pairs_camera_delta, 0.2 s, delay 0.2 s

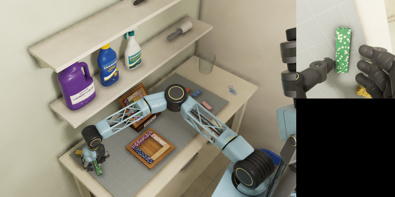R -293 356 1668, -7 63 78, -93 24 -28, 42, tips 0 -34 176, 30 32 178, 0 32 178, -30 31 178. Base. Camera 1494, -3 -70 -71

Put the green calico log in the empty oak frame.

position x=+5 y=+6 z=+5 rotation rx=-2.1 ry=+1.1 rz=-1.0 thumb thumb_x=+0 thumb_y=+1 thumb_z=+0 index index_x=+0 index_y=+0 index_z=+0 middle middle_x=+0 middle_y=-1 middle_z=+0 ring ring_x=+0 ring_y=+0 ring_z=+0 | base forward=+0 left=+0 turn_left=+0.0
